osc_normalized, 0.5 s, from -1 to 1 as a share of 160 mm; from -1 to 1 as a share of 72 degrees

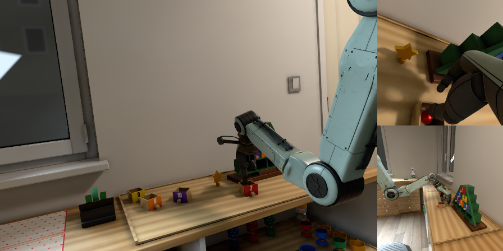R 333 -519 59, 0 0 -100, -1 -100 0, 15, tips 19 32 149, 20 81 151, 7 53 89, -13 48 80. Base. Camera 372 508 391, 16 -98 -10, -98 -15 -10

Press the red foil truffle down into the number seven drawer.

[-0.003, 0.003, -0.022, 0.000, 0.000, 0.000, 0.73, -0.001, -0.006, -0.006, 0.000, 0.000, 0.000, 0.000, 0.000, 0.000, 0.000, 0.000, 0.000, 0.000, 0.000, 0.000]
